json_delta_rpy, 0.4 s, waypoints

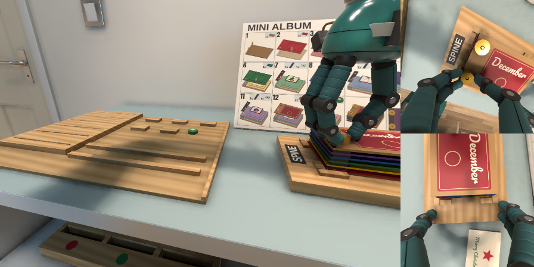R 554 -149 896, -7 37 -93, 97 25 3, 114, tips 0 -66 145, 12 65 147, -12 65 146. L 483 -3 934, 1 -1 -100, 58 -81 2, 19, tips 0 21 145, 12 -16 146, -12 -15 147. Base. Head 30 21. Camera 185 47 1019, 81 47 -36, 50 -87 0

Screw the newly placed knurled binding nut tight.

{"right": {"position": {"x": -0.4, "y": -0.9, "z": -4.5}, "rotation": {"roll": -0.1, "pitch": -0.6, "yaw": 0.1}, "grip": 0.89, "thumb": {"thumb_x": 0.0, "thumb_y": 1.1, "thumb_z": 0.2}, "index": {"index_x": 0.0, "index_y": 0.7, "index_z": 0.0}, "middle": {"middle_x": 0.0, "middle_y": -0.6, "middle_z": 0.4}}, "left": {"position": {"x": 0.4, "y": 0.6, "z": -0.4}, "rotation": {"roll": -0.1, "pitch": 0.5, "yaw": 48.8}, "grip": 0.22, "thumb": {"thumb_x": 0.0, "thumb_y": 2.9, "thumb_z": 0.1}, "index": {"index_x": 0.0, "index_y": -4.8, "index_z": 0.0}, "middle": {"middle_x": 0.0, "middle_y": -7.9, "middle_z": 0.0}}, "base": {"forward": 0.0, "left": 0.1, "turn_left": 0.0}, "head": {"pan": 0.1, "tilt": -0.1}}
